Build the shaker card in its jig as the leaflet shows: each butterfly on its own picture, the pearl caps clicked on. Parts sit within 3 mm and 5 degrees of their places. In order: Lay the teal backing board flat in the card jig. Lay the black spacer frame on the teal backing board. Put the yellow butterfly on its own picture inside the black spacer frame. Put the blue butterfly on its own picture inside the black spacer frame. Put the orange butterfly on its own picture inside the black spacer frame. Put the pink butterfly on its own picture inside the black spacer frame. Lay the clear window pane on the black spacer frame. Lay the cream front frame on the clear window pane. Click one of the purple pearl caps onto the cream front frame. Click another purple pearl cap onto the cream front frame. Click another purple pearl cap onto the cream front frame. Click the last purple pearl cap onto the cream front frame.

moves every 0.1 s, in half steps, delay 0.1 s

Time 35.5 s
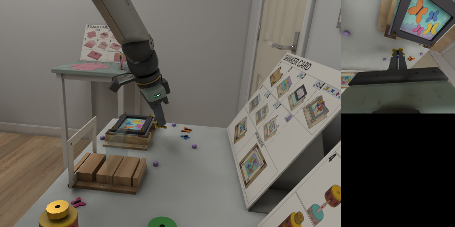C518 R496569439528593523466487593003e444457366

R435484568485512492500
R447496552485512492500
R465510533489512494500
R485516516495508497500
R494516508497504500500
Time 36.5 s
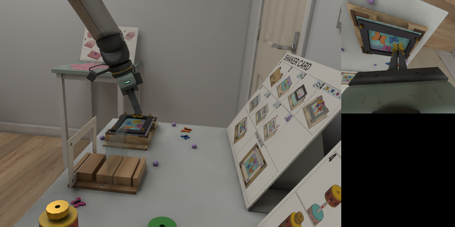C518 R480569456535594508477500597003e431460385

R498506501502502499500e504504499
R498512501e503506503
R500516500e501506507
R498518501e499508508
R498516501e499508508
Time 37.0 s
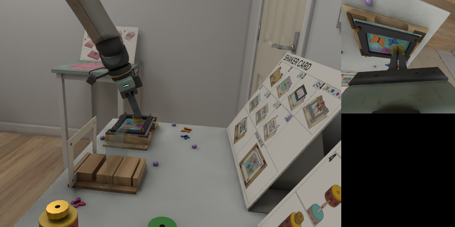C518 R480572456535593508478500598003e431461386

R498512501e500506506
R500506500500500500510e501502502
hold
hold
hold
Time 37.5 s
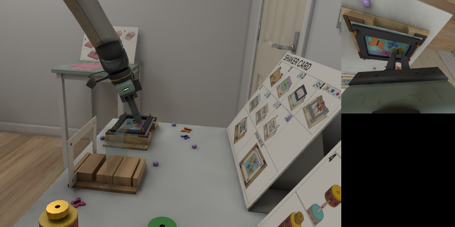C518 R480574456535593508478500597013e431462387

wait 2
R502490499502498499500
R506480498502494499500
R522474494504488502500
R542476493510484505500
R566484487514482507500
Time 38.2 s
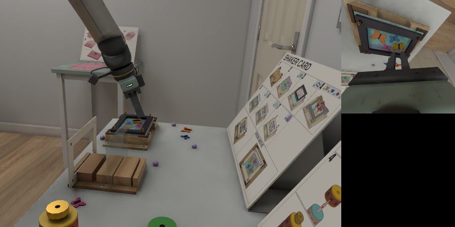C518 R483570455534593513472497596013e432460384

R582494484515482505503
R593502482510484502500e571532448
R595504481503484497500e565542459
R590508482493486495500
R579510484486488493500
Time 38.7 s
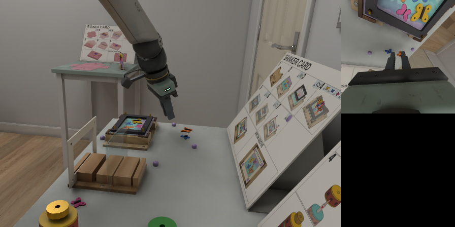C518 R506569450529592524457490590016e449466370

R557516489486488493500
R536522492489490494500
R517520498495492497500
R506516500499494498500
R502508499500496500500
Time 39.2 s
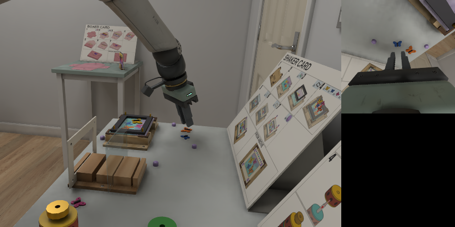C518 R518574448531593519448500586016e455476372

hold
hold
hold
R498506501
R498514501
R500522500
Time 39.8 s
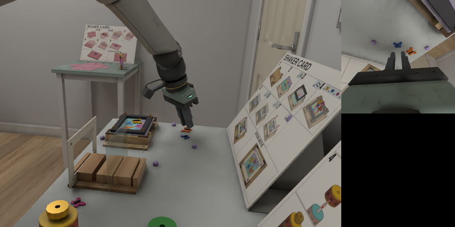C518 R518576448531593519447500585016e456476371

R500528500500502500500
R499528498
R499522498
R500514500
hold
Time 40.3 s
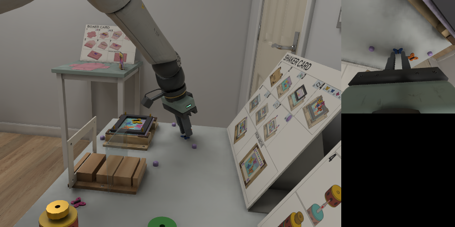C518 R518582448531593519448500585016e456479373

R500502500
R500502500500500500484
R500502500
hold
hold
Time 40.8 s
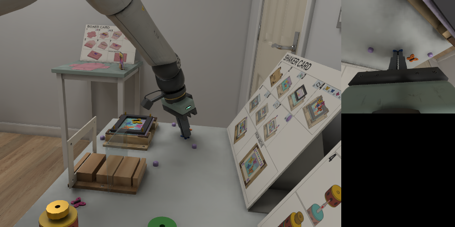C518 R518583448531593519448500585003e456480374

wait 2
R500488500500498500500
R497476500500492500500
R489464499499484498500
R479460500497476497500
R466464503497470497500e498470470
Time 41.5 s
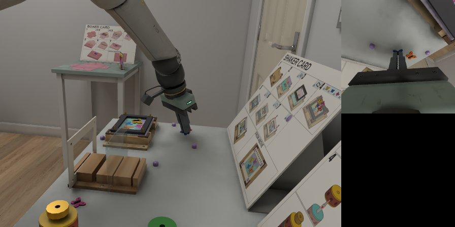C518 R517578448530593520443501582003e456477371

R460470503497466497500
R459476502496464495500
R460478503495464494500
R466484503493464492500
R469488501492464491500
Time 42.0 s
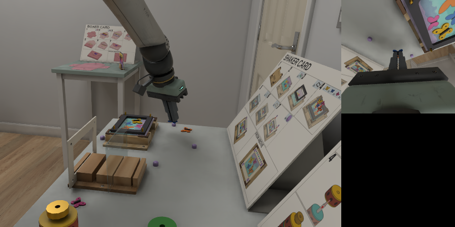C518 R506570449527593526420506560003e454469365

R470488502492466491500
R472490501489466491500
R472492501489466491500
R473490503491466489500
R476490503491466492500e502496487
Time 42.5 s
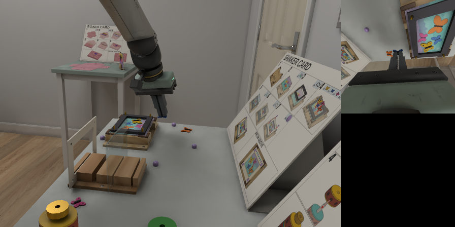C518 R498567449526593527406518529003e452465363

R477494501492466494500e508502485
R479498500493466495500
R480496502493464495500
R483498502493464495500
R482498500495464497500
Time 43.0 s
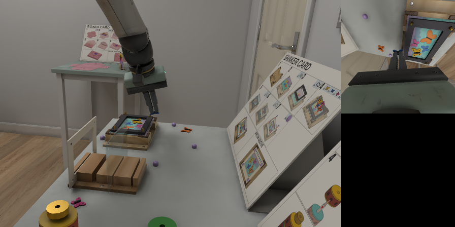C518 R492565450523593529403526495003e453464359

R480498502492464497500
R483496502492464497500
R481498503495464497500
R482498500495464497500
R482498500493464498500e515514487
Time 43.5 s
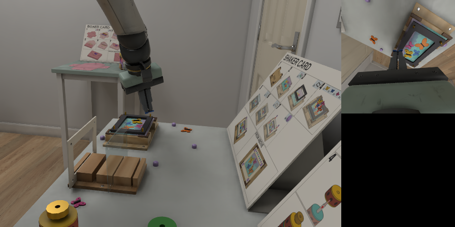C518 R487564450516594529412527461003e456466356

R483498502493464498500e518520487
R484500500494464502500
R484500503494464505500
R486502502494464508500
R486502502494466511500
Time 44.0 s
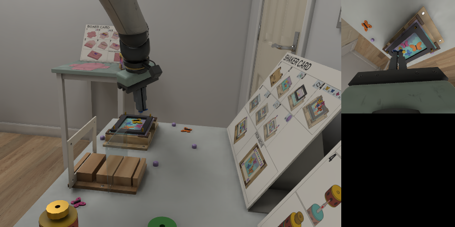C518 R482564451506596528431524432003e461472353

R486502502494466511500
R487502503495464510500
R486502502495464510500
R487502501494464511500
R487500501492464509500
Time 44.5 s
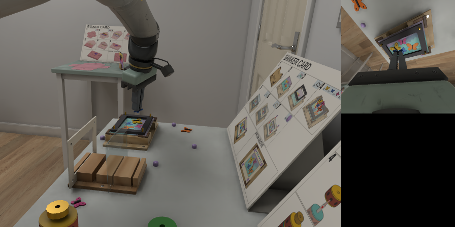C518 R478564451488597521456514411003e466482354

R487502501492466509500
R487500501494466511500e506534524
R489500502494464511500e504536526
R489502499494464508500
R489502499494466508500
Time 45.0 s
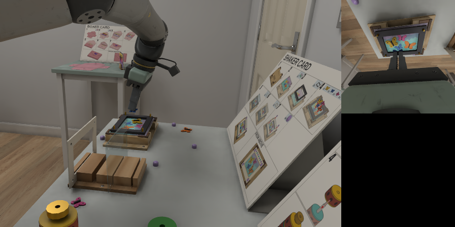C518 R475564451473596508488505401003e467491360

R489502499494466511500
R490506501494466511500
R492514499495470507500
R494520500497474503500
R497520500498482501500
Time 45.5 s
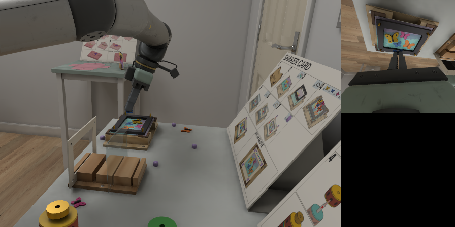C518 R472566451465593494519500402003e466498369

R500518500498490501500
R502510499
hold
R500500500
hold
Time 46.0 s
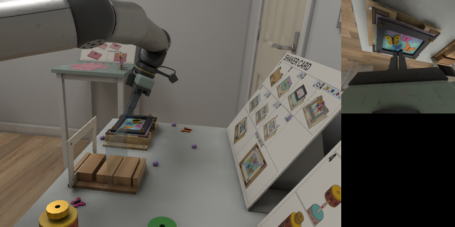C518 R472570451465593489528500404003e465500372

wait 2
R500502500
R500506500502498499500
R500512500
R500516500
R500518500502500499500
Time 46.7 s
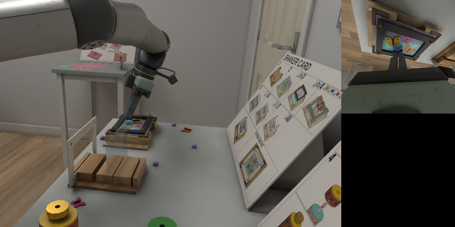C518 R472571451466593490529500404003e465501372

R500516500
R500510500
R501506502500500500510
hold
R500502500
